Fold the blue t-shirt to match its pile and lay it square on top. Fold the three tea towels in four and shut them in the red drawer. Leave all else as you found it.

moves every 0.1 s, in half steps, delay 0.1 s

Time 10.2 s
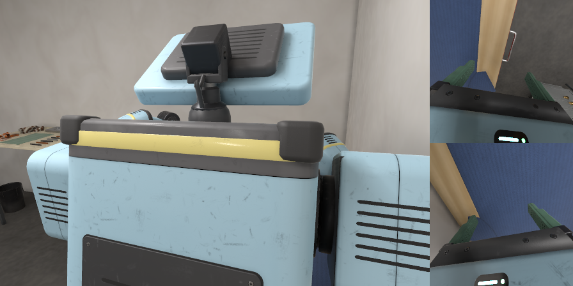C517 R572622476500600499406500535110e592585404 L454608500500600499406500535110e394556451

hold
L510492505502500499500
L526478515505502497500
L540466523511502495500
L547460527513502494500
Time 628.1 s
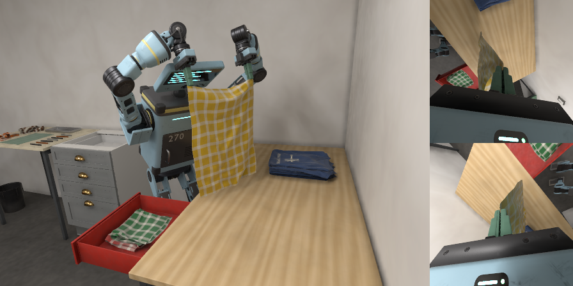C517 R474525532518595474445532577001e402515530 L540524579519595474555468423002e557517650

hold
hold
hold
hold
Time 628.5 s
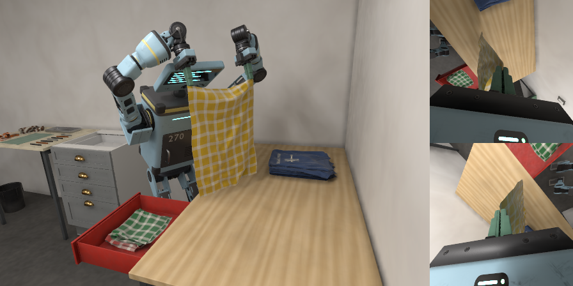C517 R474525532518595474445532577001e402515530 L540524579519595474555468423002e557517650

hold
hold
hold
hold
hold
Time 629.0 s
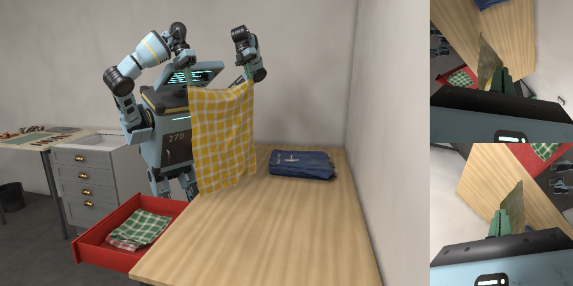C517 R474525532518595474445532577001e402515530 L540524579519595474555468423002e557517650

R497514502 L500514504
R495526503503500501500 L500528507503500501500
R495530503504502502500 L501532506504502502500
R498528504 L500530504
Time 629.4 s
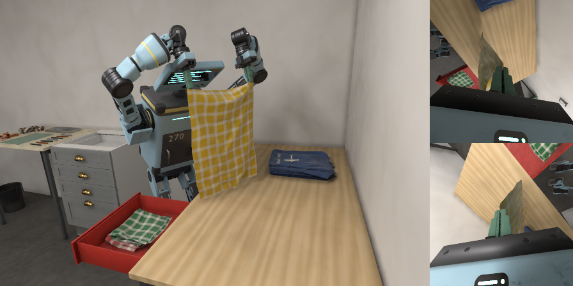C517 R473529533518595475445531578001e400518528 L540529580518595475555469422002e560519652

R499526503503500501500 L499528503501500502500
R500522500 L500524500
R505520490 L506520491
R512520481 L513518483
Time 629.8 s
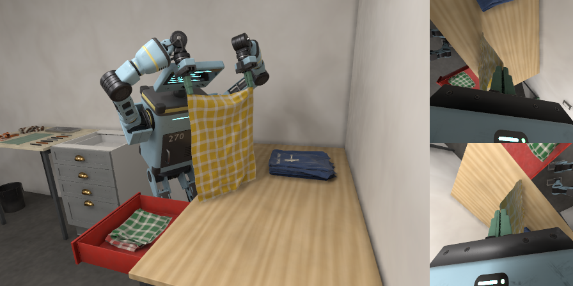C517 R473534533517595476445530578001e400520526 L540534580517595475555470422002e562522652

R519518474 L519518474
R524516467 L524516467e500504484
R524514467 L525514464e497500483
R524514467 L524514467
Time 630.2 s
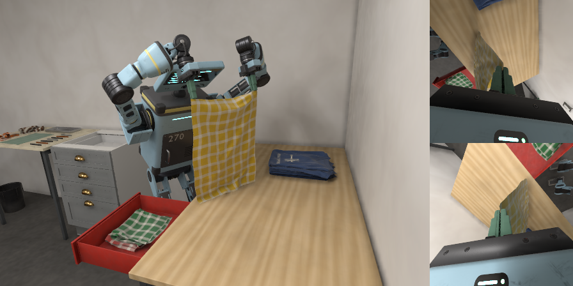C517 R478538525517596476445529578001e403523524 L545538573517596476555471422002e562524649

R525514464497500499500e511504498 L524514467498500497500
R526514463496500498500 L526514465498500497500
R525512464495500496500 L526512463496500498500
R525516464495500496500 L526516463495500496500
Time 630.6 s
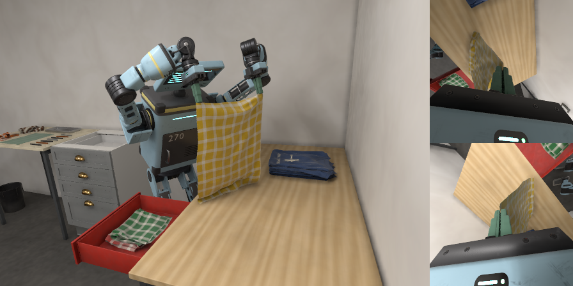C517 R483541518518595475445531577001e405524523 L550541566518595475555469422002e562525646

R526518463493500497500 L526518463494500494500
R526520463492500495500 L526520463492500495500
R526522465494502494500 L526522465492500495500
R524524467494500494500 L524524467494500494500
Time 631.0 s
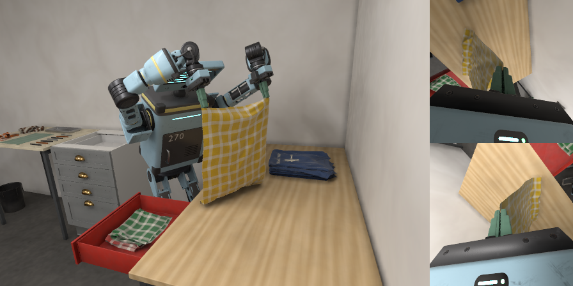C517 R489546509521593470447537576001e408528522 L557546557522593470554463424002e563528641

R522524468492500495500 L522524468494500494500
R521526469493500497500 L522528470493500497500
R520528471495500496500e504512495 L521528473493500497500e505512497
R521530473494500494500e501512495 L521530473492500495500e505510497
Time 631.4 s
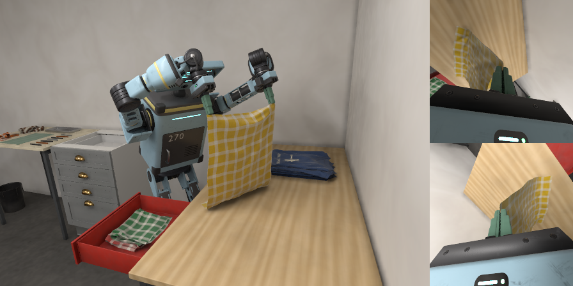C517 R494552502524591466447542574001e409531520 L562552550524591466553458426002e564531639

R518530472492500495500 L519528474494502494500
R517532473493500497500 L519530474495500496500
R517534473495500496500 L519534474493500497500
R519534474494500494500 L519534474492500495500
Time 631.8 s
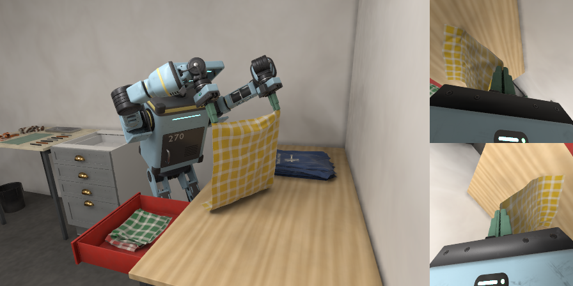C517 R498558497527589462448546572001e410534519 L565558545527589463551454428002e565534638

R518532475494500494500 L518534475494500494500
R518532475495500496500 L518534475495500496500
R518532475493502497500 L518534475493500497500
R519534474492500495500 L519532474492500495500
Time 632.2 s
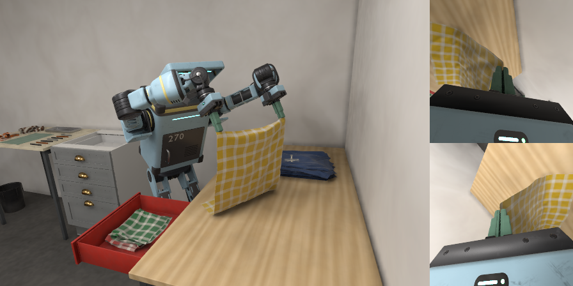C517 R502566491530586458451551570001e412540516 L570566539530586458549448430002e567540636

R519534474492500495500 L519532474494500494500
R517534473494500494500 L518532472494500494500e501512490
R518534472494500494500e505514497 L519536474492500495500e503512493
R518534472492500495500 L519534474492500495500
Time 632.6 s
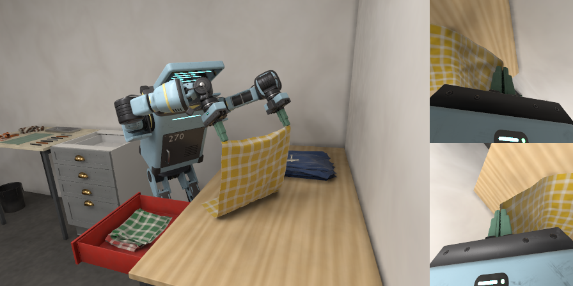C517 R506573486533583454452556568001e412543515 L573573533533583454548444432002e567542634

R519534474492500495500 L519534474492500495500
R519534474492500495500 L519536474492500495500
R519536474492500495500 L519534474494500494500
R519534474494500494500 L519534474494500494500
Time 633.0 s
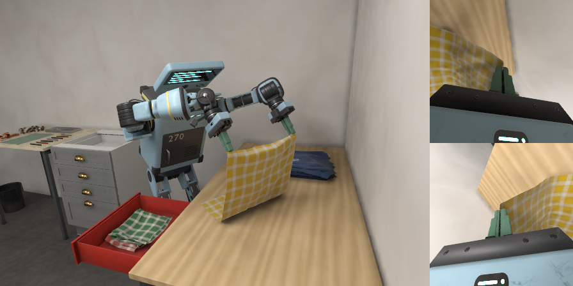C517 R511582479536578449455562564001e415549514 L578582527536579450545438436002e568548631

R518536475494500494500 L517534473492500495500
R518534475492500495500 L518536475491500494500
R518534475492500495500 L519534477491500494500
R518532475492500495500 L519532477492500495500
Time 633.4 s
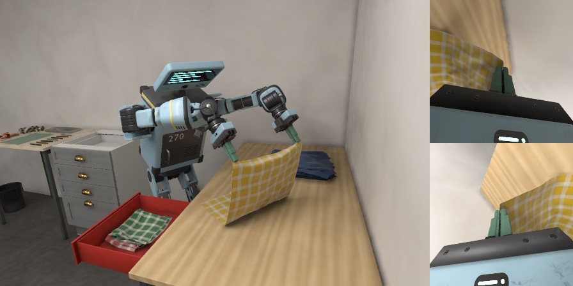C517 R515590474539574445457567561001e417554514 L582590521539574445543433439002e568553628

R517532473492500495500 L518532475492500495500
R516532476492500495500 L518532475492500495500
R517532478492500495500 L516532476494500494500
R517530478492500495500e510516501 L517530478493500493500e494514487
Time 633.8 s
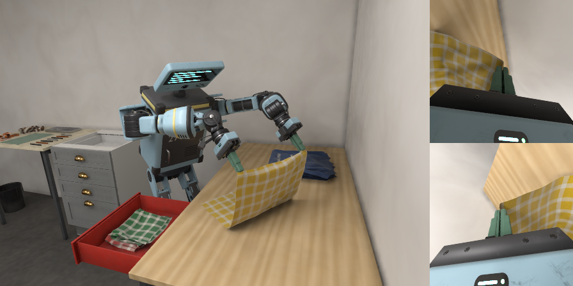C517 R518597468541570442460571557001e420559514 L586597516541570442540429443002e568558625

R516530476491500494500e508514502 L517530478491500494500
R515530479491500494500 L515528479491500494500
R515530479492500495500 L515530479492500495500
R515530479492500495500 L515530479492500495500
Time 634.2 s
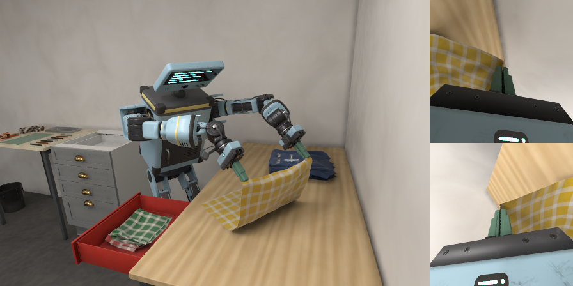C517 R522604463544565437463576553001e423563514 L589604511544565438537424447002e567562622

R514528477491500494500 L515530479491500494500
R514528480491500494500 L515528479491500494500
R514528480491500494500 L514528480491500494500
R514526480491500494500 L515526482491500494500
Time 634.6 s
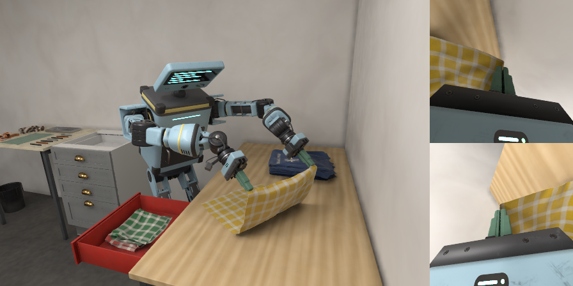C517 R525610458547558434466581548001e425569515 L593610506547559434534419452002e565567619

R514526480492500495500 L515528482491500494500
R515526482491500494500 L514526480491500494500
R515528482491500494500 L515526482491500494500
R512524481492500495500 L513524483491500494500
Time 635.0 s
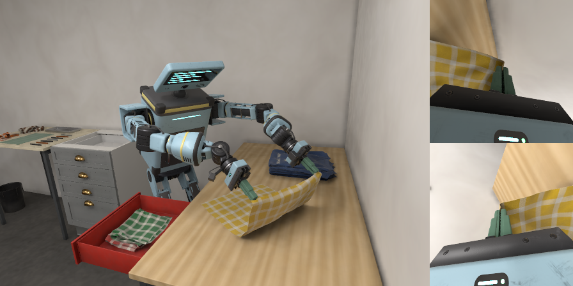C517 R528616454549552430470585543001e429574517 L596616502549552430530415457002e563573616

R507514489495500496500 L507514489
R501504497
hold
hold
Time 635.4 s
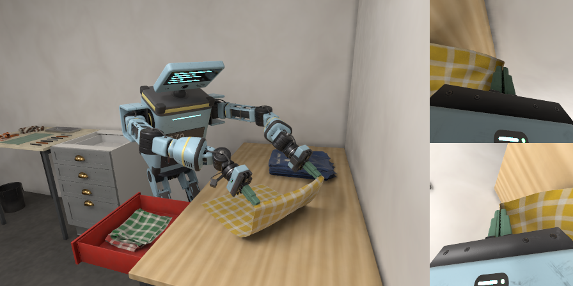C517 R529618453550550429472587541001e430576517 L597618500550550429529413459002e562575615

hold
hold
hold
R494496509501500502500 L494496509501500502500
R488492519504500502500 L490492518504500502500
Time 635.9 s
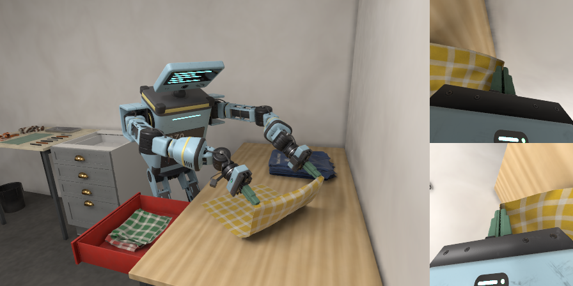C517 R529618453550550429471587541001e429576517 L596618501550550429529414459002e563575616

R484488524505500504500 L487488522504500502500
R484490524505500504500 L485492521505500504500
R483492522505500504500e480480491 L485494521505500504500e510480517
R484496524505500504500 L485494521505500504500
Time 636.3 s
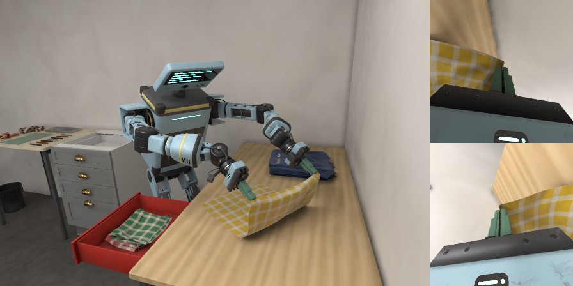C517 R525616458549554431469584544001e424572515 L593616505549554431531416456002e566571620

R482496525505500504500 L484494524507500503500
R482498528508500505500 L482500525507500503500
R481498526508500505500 L482498525506500506500
R482500528508500505500 L483500527506500506500
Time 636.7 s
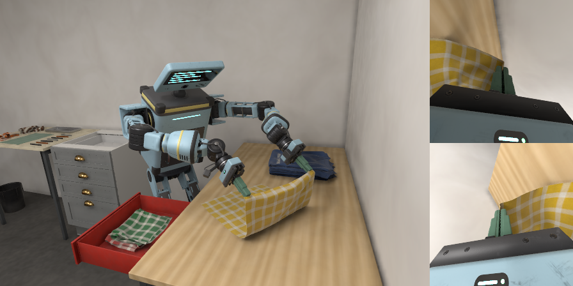C517 R521615464547558433466581547001e420570513 L590615511547558433533418453002e568569624

R480500529508500505500 L482500528508500505500
R480500529508500505500 L482500528508500505500
R478500530509500506500 L479500527509500506500
R478500532509500506500 L480502529509500506500
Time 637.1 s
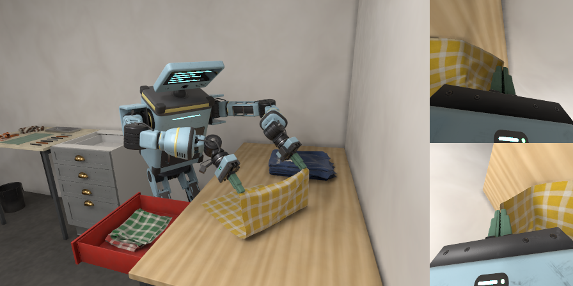C517 R518615469545563436464578551001e417569512 L586615516545562436536422449002e570567627

R478500532509500506500e484484496 L480500529508500505500
R478502530509500506500 L478500530509500506500
R479500531506500506500 L478500530509500506500
R479502531508500505500 L480500529508500505500e505484516
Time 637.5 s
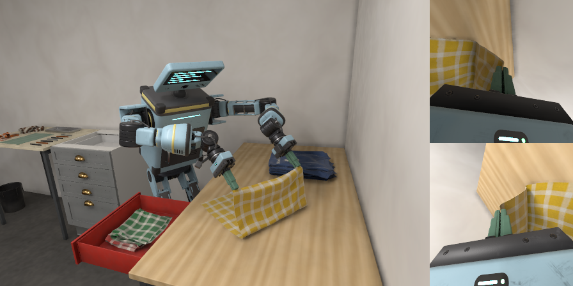C517 R512615477542569441460572556001e412566511 L581615524542569441540428443002e572565632

R480502529508500505500 L482502528508500505500
R480504529506500506500 L479506527508500505500
R482508528505500504500 L481508526505500504500
R489504516504500502500 L491504515
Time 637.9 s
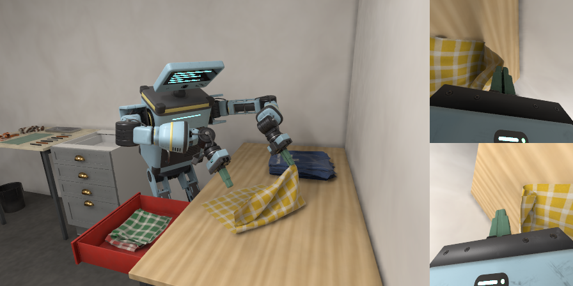C517 R507616484539573444457568560000e409565510 L576616530539573445542432440002e573563635

L498500504501500502500
hold
hold
R500500500 L500500500
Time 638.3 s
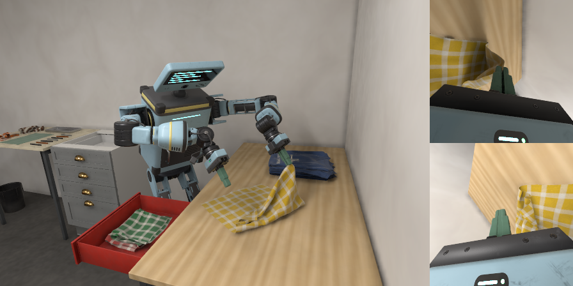C517 R507616485538574445457567560000e409565510 L576616531539574445543433439002e573563636

hold
hold
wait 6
L496500498 B500500502
L490500492500502500500 B502499505
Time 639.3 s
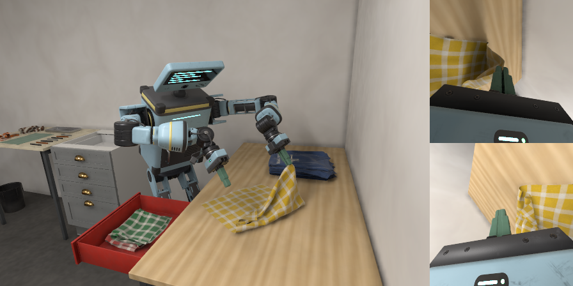C517 R507616485538574445457567560000e409565510 L576616531539574445543433439002e573563636

L483500487500504500500 B504498510
L477500481500506500500 B505498514
L472502477500508500500 B505498517
L469500477500508500500 B506497519
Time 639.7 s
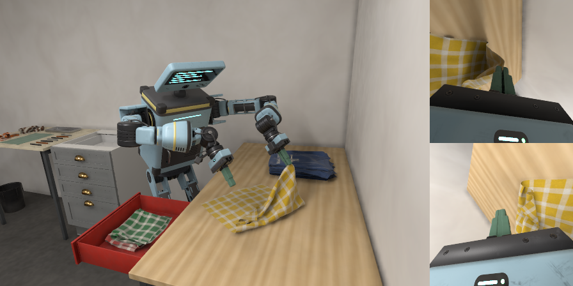C517 R513616486541574447454567559000e415565507 L575616531539574445542433439002e572564636

L469500477500508500500 B506497519
L469500477500508500500 B506498518
L473500479500506500500 B505498516
L480500486500504500500 B504498513
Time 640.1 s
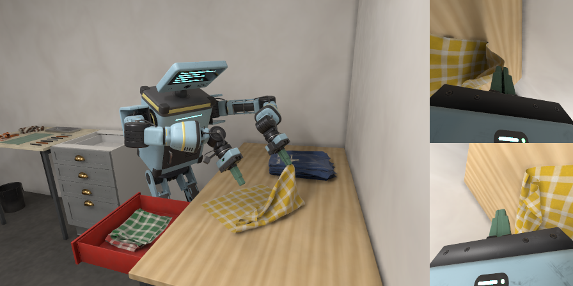C517 R522616488544574449451567556000e423565503 L576616531539574445543433440002e572564636

L485500491500504500500 B503499508
B501499504
hold
hold
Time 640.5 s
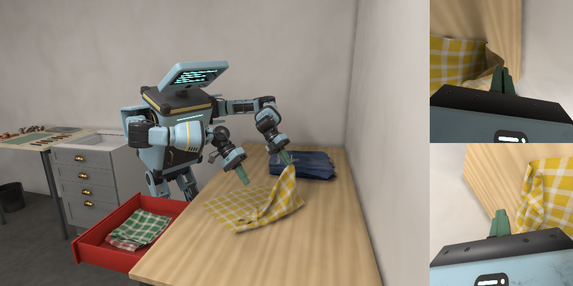C517 R525616489544574450450567555000e425565502 L576616531539574445542433440002e571564636

hold
hold
hold
hold
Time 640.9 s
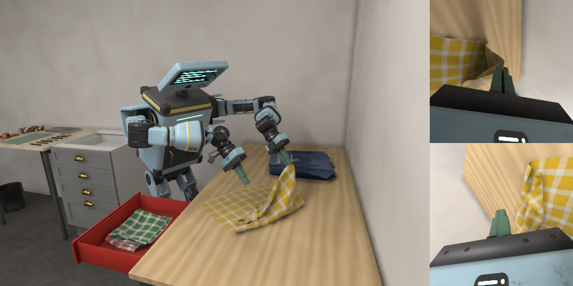C517 R525616489544574450450567555000e425565502 L576616531539574445542433440002e571564636

hold
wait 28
R501512502506492506531
R502522503513482513500
R505526504514478515500
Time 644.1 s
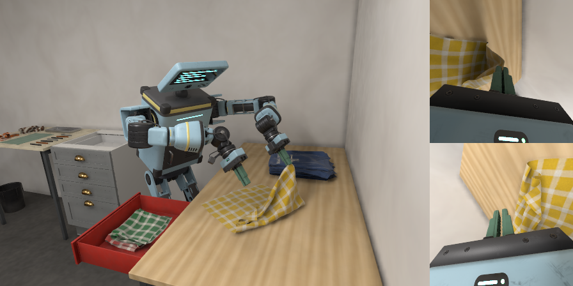C517 R525618489544577454446563555013e425565502 L576616531539574445542433440002e571564636

R503528505514480515500
R503528505513480518500
R503526505511478519500
R503526505510480517500
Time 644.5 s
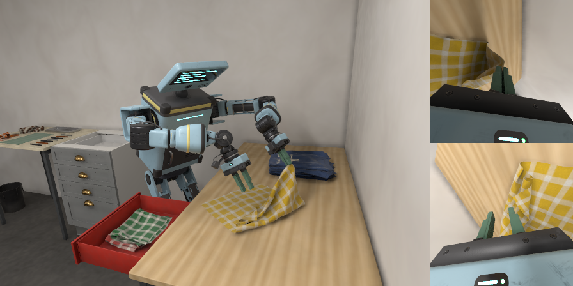C517 R526624490540587470430550551031e427567503 L576616531539574445542433440002e571564636

R503528505510480517500
R503528505511480519500
R503526505510480520500
R503526505507480519500
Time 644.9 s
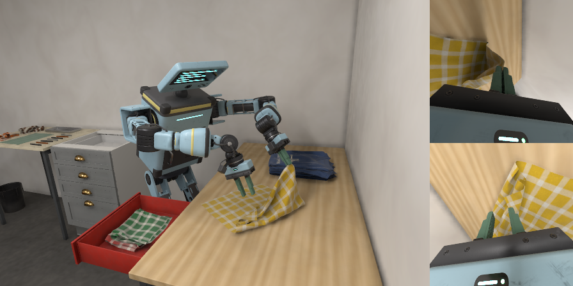C517 R526631491529594484415533541031e434570505 L576616531539574445542433440002e571564636

R503528505507480519500
R504528502505480520500
R504526502505480520500
R503526505505480520500
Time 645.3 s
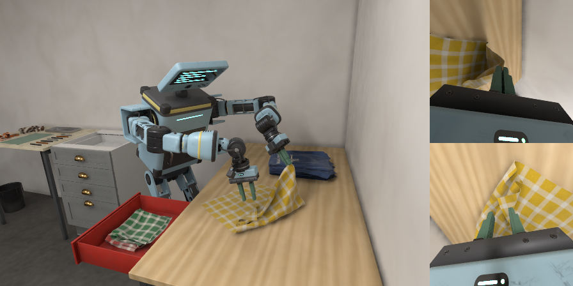C517 R527637492516598493406517528031e443573510 L576616531539574445542433440002e571564636

R503526505504480521500
R503526505501480521500
R503526505503482520500
R501516502500490512500
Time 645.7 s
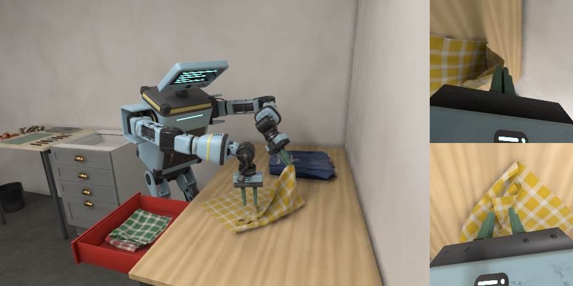C517 R528643493501600497401502513031e455577519 L576616531539574445542433440002e571564636

hold
R499498498500500500500
hold
hold
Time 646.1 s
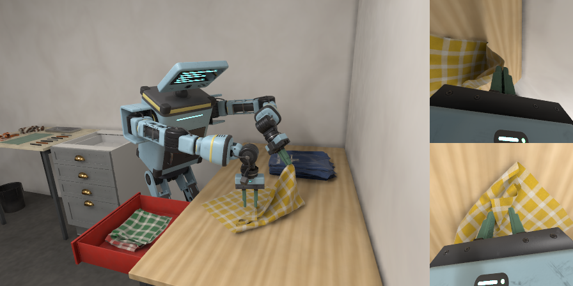C517 R528643493500600497401500512031e456577520 L575616531539574445542433440002e571564636

hold
hold
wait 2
R503516501
R506532499500502500500
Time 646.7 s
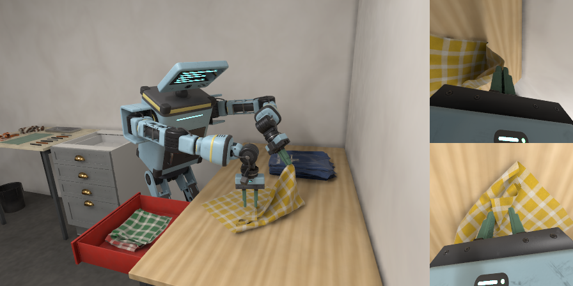C517 R528643493500600497401500512031e456578521 L576616531539574445542433440002e571564636

R506536499500504500500
R503532498
R502528499
R500524500
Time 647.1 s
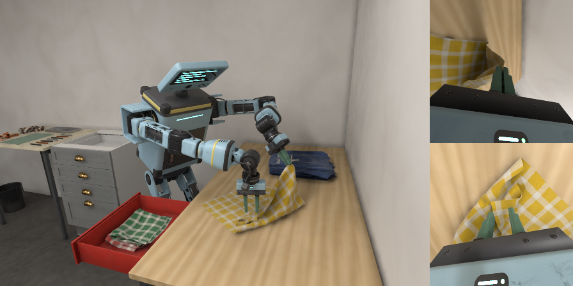C517 R529650493500600498401500514031e459582524 L576616531539574445542433440002e571564636

R501520502
R500522500
R500518500
R502514499
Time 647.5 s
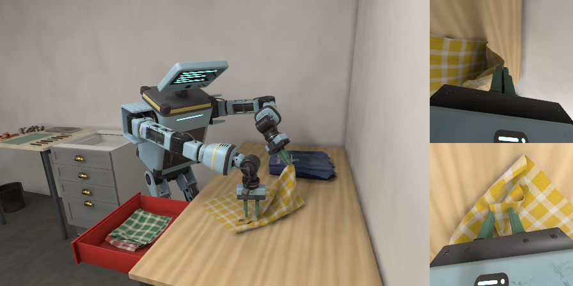C517 R529655493500600498401500514031e460585526 L576616531539574445542433440002e571564636

R502508499
hold
hold
hold
hold
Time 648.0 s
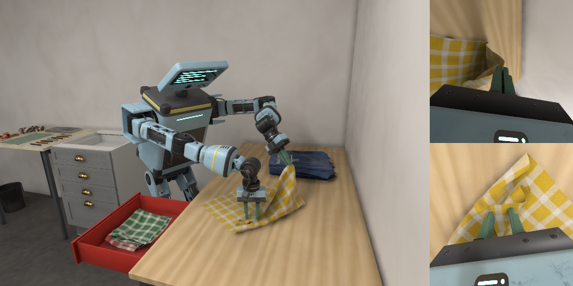C517 R529657493500600497401500514031e461586528 L576616531539574445542433440002e571564636

R500502500
R500504500
R500506500
hold
R500502500
